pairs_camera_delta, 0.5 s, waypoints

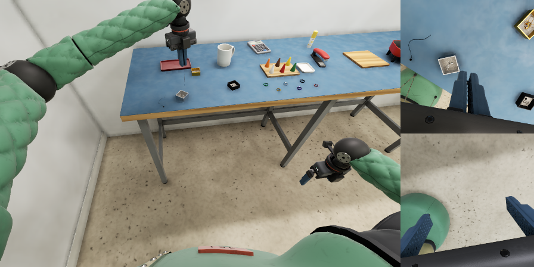R 472 188 711, 0 63 77, 99 -11 9, 110. L -73 -301 744, 0 62 78, 84 -43 34, 4. Camera 1392, 0 -63 -77

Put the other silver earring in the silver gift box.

R: position x=+0 y=+0 z=+1 rotation rx=+0.0 ry=+0.0 rz=-0.1 | L: position x=-6 y=+31 z=-23 rotation rx=-0.6 ry=+0.0 rz=+0.0 grip=-4
